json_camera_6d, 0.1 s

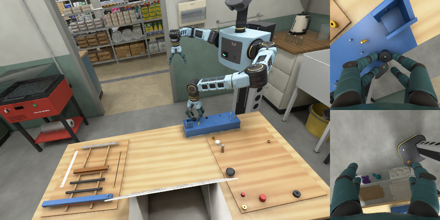R 106 -405 1405, 15 79 60, 98 -4 -18, 112, tips 19 -66 131, 19 66 131, -19 66 131, -19 -66 131. L 191 42 1056, 14 79 59, -89 -17 43, 28, tips 19 22 131, 19 -22 131, -19 -21 131, -19 21 131. Base. Camera 770, -14 -79 -60
{"right": {"position": [0.106, -0.405, 1.405], "rotation": [0.119, -0.612, 0.782, 0.982, -0.043, -0.184], "gripper": 0.112, "thumb": [0.019, -0.066, 0.131], "index": [0.019, 0.066, 0.131], "middle": [-0.019, 0.066, 0.131], "ring": [-0.019, -0.066, 0.131]}, "left": {"position": [0.191, 0.042, 1.056], "rotation": [-0.441, 0.588, -0.678, -0.886, -0.165, 0.433], "gripper": 0.028, "thumb": [0.019, 0.022, 0.131], "index": [0.019, -0.022, 0.131], "middle": [-0.019, -0.021, 0.131], "ring": [-0.019, 0.021, 0.131]}, "base": [0.000, 0.000, 0.000]}

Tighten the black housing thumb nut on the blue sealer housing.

{"right": {"position": [0.106, -0.405, 1.405], "rotation": [0.119, -0.612, 0.782, 0.982, -0.043, -0.183], "gripper": 0.112, "thumb": [0.019, -0.066, 0.131], "index": [0.019, 0.066, 0.131], "middle": [-0.019, 0.066, 0.131], "ring": [-0.019, -0.066, 0.131]}, "left": {"position": [0.178, 0.042, 1.059], "rotation": [0.215, 0.562, -0.799, -0.966, 0.244, -0.089], "gripper": 0.029, "thumb": [0.019, 0.022, 0.130], "index": [0.019, -0.022, 0.131], "middle": [-0.019, -0.022, 0.131], "ring": [-0.019, 0.022, 0.131]}, "base": [0.000, 0.000, 0.000]}
